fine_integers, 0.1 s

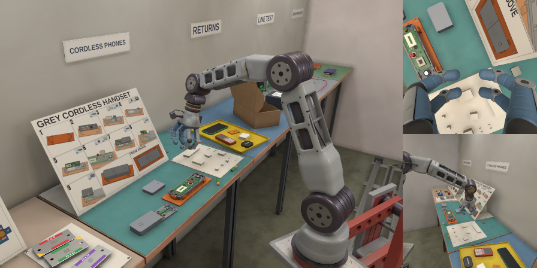R 554 -514 887, 29 2 -96, 7 -100 0, 30, tips 18 -23 131, 18 23 131, -18 23 131, -18 -23 131. Base. Camera 1078 524 1467, -46 -79 -41, -87 50 2
55450,-51384,88736,-30946,-1145,-4625,3002,1842,-2316,13080,1842,2286,13092,-1842,2314,13081,-1842,-2285,13089,0,0,0

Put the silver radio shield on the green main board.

55376,-55909,88381,-30245,-3115,-6178,2977,1842,-2332,13083,1842,2296,13084,-1842,2325,13073,-1842,-2296,13081,-3,-1,-1
